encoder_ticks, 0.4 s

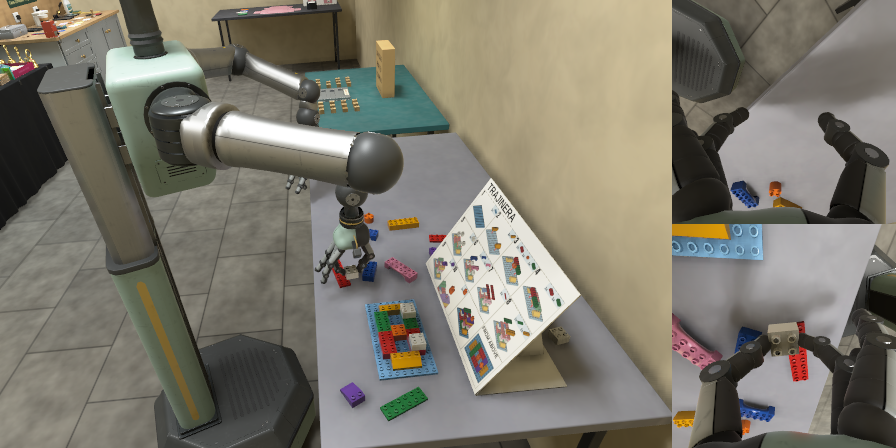R joints 88 49 -117 120 -66 -13 -10, 387 -232 814, -4 1 -100, -98 21 5, 25, tips 0 -22 144, 23 77 145, 0 21 146, -23 84 143. L joints 78 49 -99 104 -74 -12 -12, 475 260 820, 0 1 -100, 92 39 0, 76, tips 0 48 145, 23 -102 129, 0 -46 146, -23 -101 131. Torso joints 754. Base. Camera 38 -1030 1558, 30 77 -57, 91 -40 -6
3047,2602,714,3414,1303,1901,1940,25,0,-22,144,23,77,145,0,21,146,-23,84,143,2938,2605,918,3234,1203,1907,1906,76,0,48,145,23,-102,129,0,-46,146,-23,-101,131,754,0,0,2048

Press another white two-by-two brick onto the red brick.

3080,2824,694,3402,1297,1923,1750,10,0,4,132,23,77,145,0,-18,126,-23,88,140,2937,2604,918,3232,1203,1906,1906,76,0,48,145,23,-102,130,0,-47,146,-23,-104,128,754,0,0,2048
